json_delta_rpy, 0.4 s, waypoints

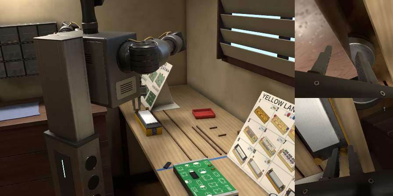R 372 61 840, 0 0 -100, -69 72 0, 16. L 369 303 880, 0 0 -100, 21 -98 0, 47. Base. Camera -785 -954 1415, 74 60 -32, 61 -79 -6

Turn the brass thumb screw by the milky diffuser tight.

{"right": {"position": {"x": 0.1, "y": 0.2, "z": 0.8}, "rotation": {"roll": 0.5, "pitch": 0.0, "yaw": 0.0}, "grip": 0.28}, "left": {"position": {"x": -0.2, "y": 0.3, "z": 0.0}}, "base": {"forward": 0.1, "left": 0.0, "turn_left": 0.0}}
